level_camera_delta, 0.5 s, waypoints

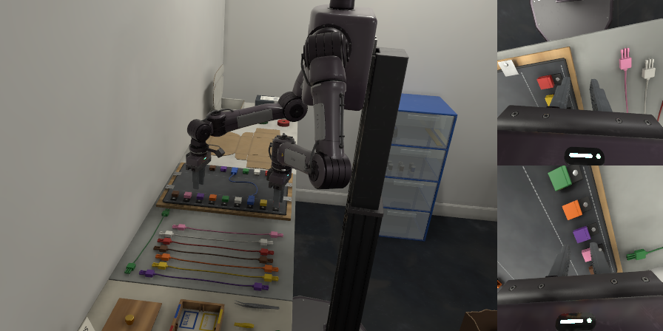R -139 773 1508, 0 100 1, -37 1 -93, 32. L 147 771 1397, 0 100 0, -37 0 -93, 32. Base. Camera 852, 2 42 91, 100 -6 0

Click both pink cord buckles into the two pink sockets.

R499501501500500500500 L499500500500500500500 B509524608
